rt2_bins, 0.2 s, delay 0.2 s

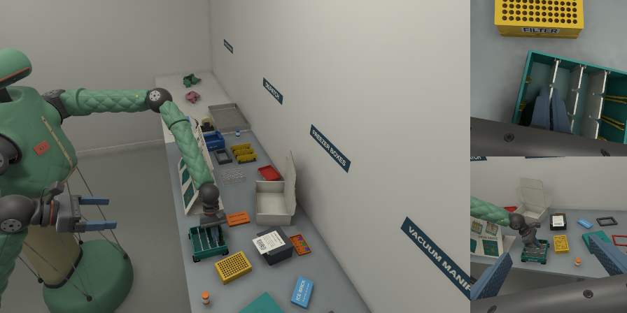R 666 -470 456, 77 47 -43, 57 -81 13, 110. L 919 -219 37, 16 -42 -90, -94 -35 0, 1. Base. Camera 1062 -986 1042, -6 81 -59, 100 7 0

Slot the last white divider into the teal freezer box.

0 128 128 128 128 128 128 0 127 128 129 128 128 128 255 128 128 128
